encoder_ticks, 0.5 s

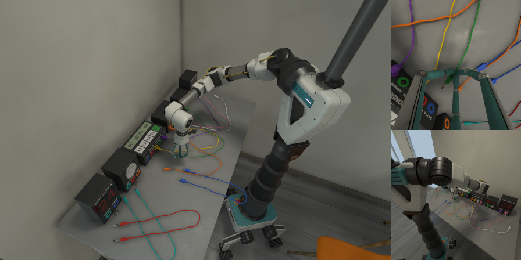R joints 40 47 -57 98 -126 86 141, 470 -206 52, 6 -2 -100, 15 99 -1, 0, tips 0 -10 199, 1 2 199, -5 3 197. Torso joints 480. Base. Camera 576 498 1029, -18 -66 -73, -98 22 4
2502,2578,1397,3163,614,3023,3652,0,0,-10,199,1,2,199,-5,3,197,480,0,0,2048

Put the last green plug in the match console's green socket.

2479,2638,1457,3107,635,2997,3744,37,0,16,188,-30,-17,180,21,-12,182,480,0,0,2048
